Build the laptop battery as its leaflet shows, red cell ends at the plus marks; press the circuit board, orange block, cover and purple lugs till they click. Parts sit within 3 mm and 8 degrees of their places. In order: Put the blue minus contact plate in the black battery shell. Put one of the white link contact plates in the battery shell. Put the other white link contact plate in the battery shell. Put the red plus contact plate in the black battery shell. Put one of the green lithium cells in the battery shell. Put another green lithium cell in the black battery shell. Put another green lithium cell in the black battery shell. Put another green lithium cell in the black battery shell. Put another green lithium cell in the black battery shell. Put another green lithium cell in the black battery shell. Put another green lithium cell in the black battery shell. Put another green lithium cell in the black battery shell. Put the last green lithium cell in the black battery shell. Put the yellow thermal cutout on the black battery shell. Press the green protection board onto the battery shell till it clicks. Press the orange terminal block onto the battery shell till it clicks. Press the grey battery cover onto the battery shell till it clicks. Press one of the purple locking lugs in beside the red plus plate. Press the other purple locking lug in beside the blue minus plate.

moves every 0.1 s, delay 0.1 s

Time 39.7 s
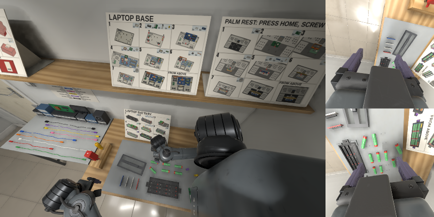C550 R495703310500600500517500599094e577648295 L415672253500600500517500599094e479639195 E419550

hold
L503504495
L509511487
L516520478
L521527470
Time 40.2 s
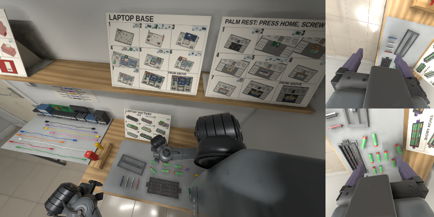C550 R495703310500600500517500599094e577648295 L419676248500600500517500599094e483643189 E419550

L523531466
L522530466
L519525471
L515520477
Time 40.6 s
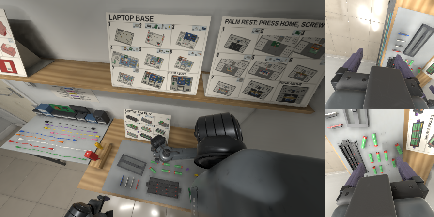C550 R495703310500600500517500599094e577648295 L428689234500600500517500599094e495651177 E419550

L511515484
L507510489
L504505494
hold
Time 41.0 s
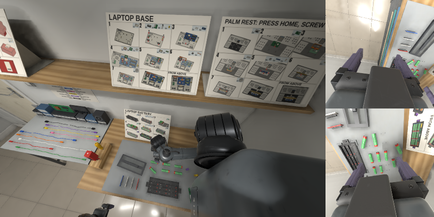C550 R495703310500600500517500599094e577648295 L432694228500600500517500599094e500653172 E419550

L500500500
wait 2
B500500498
B501501493
B501503487
